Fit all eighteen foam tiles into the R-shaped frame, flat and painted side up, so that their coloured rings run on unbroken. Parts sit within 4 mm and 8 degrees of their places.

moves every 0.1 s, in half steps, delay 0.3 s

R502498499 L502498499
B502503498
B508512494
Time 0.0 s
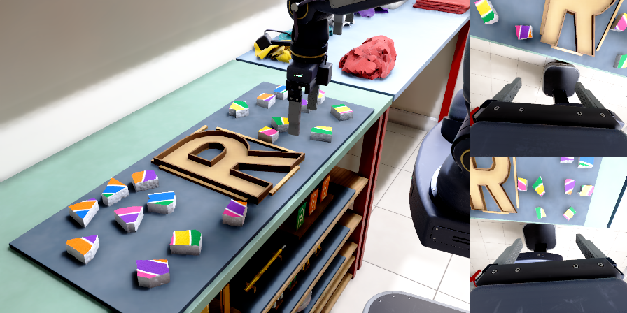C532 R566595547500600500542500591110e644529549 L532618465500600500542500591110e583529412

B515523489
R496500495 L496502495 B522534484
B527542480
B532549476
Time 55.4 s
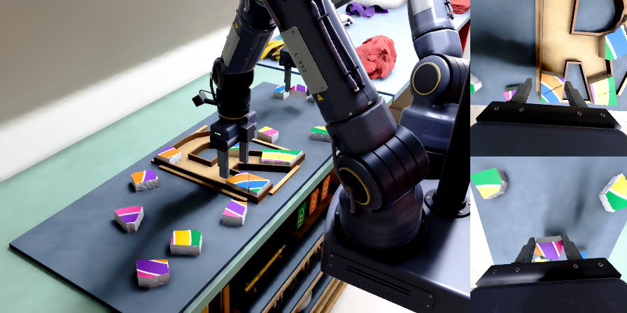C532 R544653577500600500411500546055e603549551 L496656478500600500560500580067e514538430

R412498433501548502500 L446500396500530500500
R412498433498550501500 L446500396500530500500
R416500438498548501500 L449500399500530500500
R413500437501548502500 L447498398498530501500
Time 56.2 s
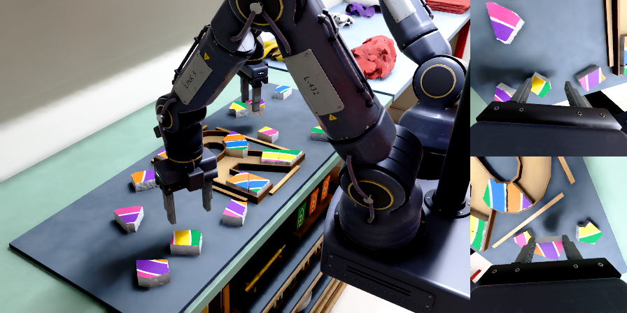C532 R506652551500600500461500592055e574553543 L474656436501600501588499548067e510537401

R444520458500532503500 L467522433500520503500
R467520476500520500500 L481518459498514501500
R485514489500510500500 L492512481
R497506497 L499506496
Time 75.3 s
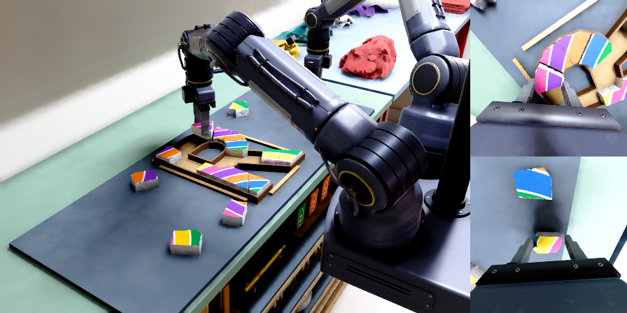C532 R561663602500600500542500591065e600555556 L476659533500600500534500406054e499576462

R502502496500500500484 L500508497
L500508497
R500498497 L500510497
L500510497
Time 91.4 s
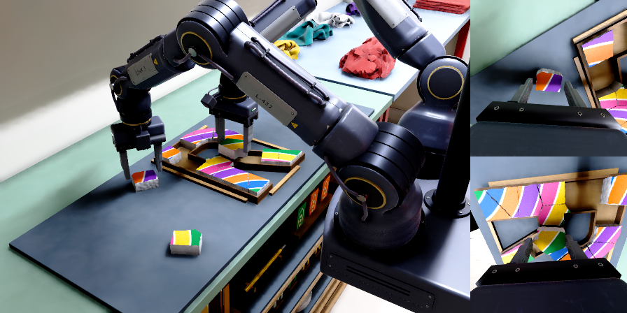C532 R497657506500600500417500556066e559556531 L444662485500600500592500540065e490563436

R500508503 L502510499
R501508502 L502510499
R501508502 L502508499
R502508499 L503504500
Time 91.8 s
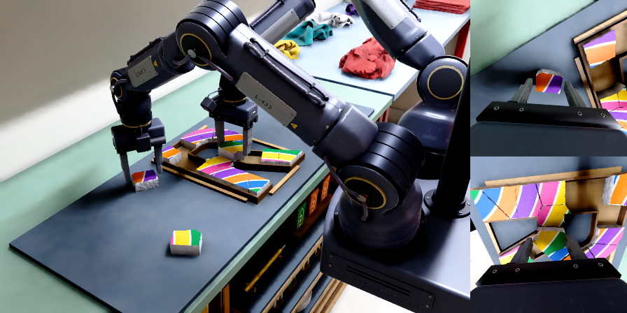C532 R497659507500600500417500556066e558557532 L444663485500600500592500540065e490563436

R502508499 L503500500498500501484
R502510499
R502510499
R502508499
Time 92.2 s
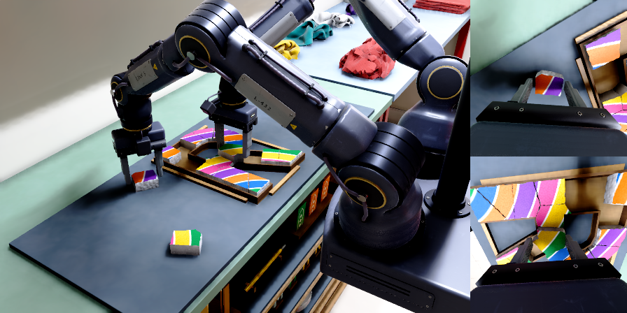C532 R497661507500600500418500557066e557558532 L444666485500600500592500540065e490564436

R502508499500498500510
R502504499500498500509
hold
L502498499500500500496
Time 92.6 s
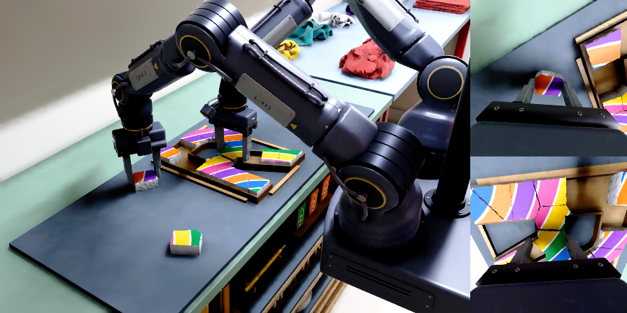C532 R497663507500600500417500557066e556559532 L444666485500600500592500540054e490564437

hold
hold
L503498500
hold
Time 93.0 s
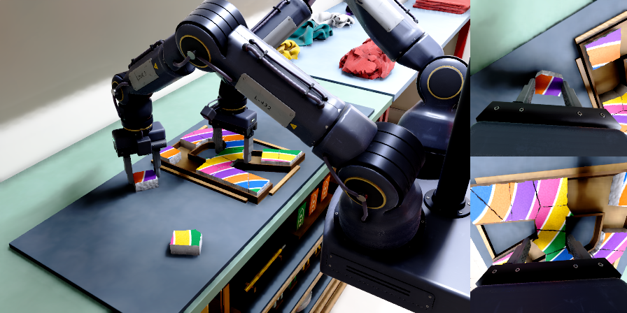C532 R497664507500600500417500556075e555560532 L444665485500600500592500540053e490564437

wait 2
R503476500 L502476499
R503456500500500500492 L503454500501498502500
R505456506500502500500 L505440503501496502500
R511474519500508500500 L505444506500488500500
R521486553500520500500 L509460516500470500500
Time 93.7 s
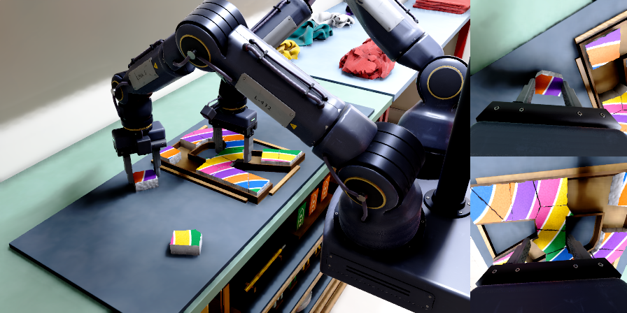C532 R497663507500600500417500556075e556559532 L444664485500600500592500540053e490563436

R534496584500532500500 L518482527500452500500
R544498604498542501500e552492543 L524494535500438500500
R550498618500548500500e556494544 L525496539500430500500
R551500622500548500500 L525498539500426500500
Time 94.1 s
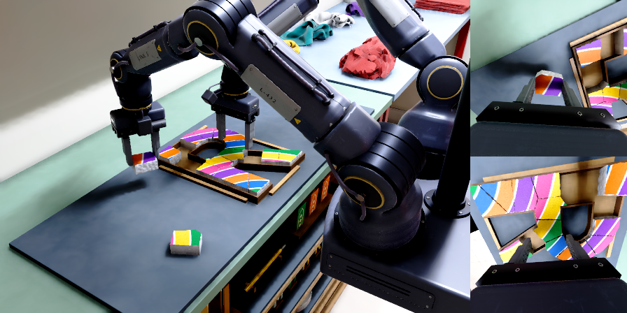C532 R499656512500600500421500562067e561555533 L445653487499600500586500550053e494558436

R549500623500548500500 L525498539502426499500
R549498623500548500500 L525500539502426499500
R549498623502548499500 L524498540500426500500
R551498622502550499500 L526498540500426500500
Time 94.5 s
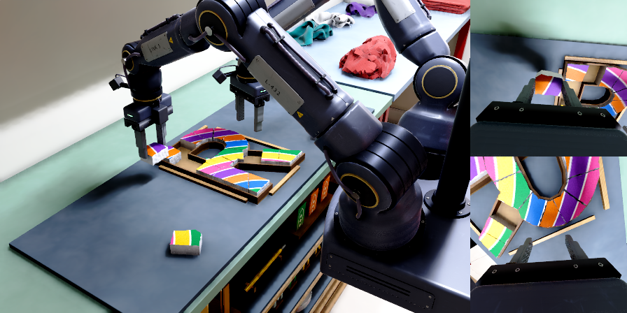C532 R507656533500600500443500582067e573553542 L449652494499600500557500582053e498558444

R551500622500550500500 L525498539501426502500
R551498622501548502500 L525498539501426502500
R550500620501548502500 L524500540500426500500
R549504623502550499500 L524500540502424499500
